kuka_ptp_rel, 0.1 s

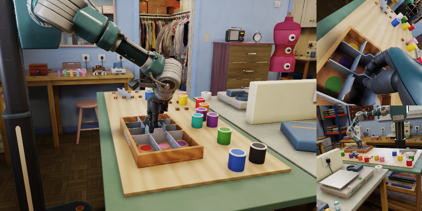R joints 35 87 -67 82 138 -64 -110, 362 -440 66, 2 6 -100, 16 98 6, 0, tips 15 41 124, 23 55 125, 6 56 125, -10 43 56, -22 42 51. Torso joints 829. Base. Camera 44 -1166 369, 40 87 -29, 91 -41 1

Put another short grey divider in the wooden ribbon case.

PTP_REL {A1 0.00, A2 0.03, A3 -0.01, A4 0.08, A5 -0.01, A6 0.05, A7 0.03}
SET_thumb({thumb_x -0.1, thumb_y -0.9, thumb_z -0.3})
SET_index({index_x -0.2, index_y 1.2, index_z -0.3})
SET_middle({middle_x 0.0, middle_y 1.2, middle_z -0.2})
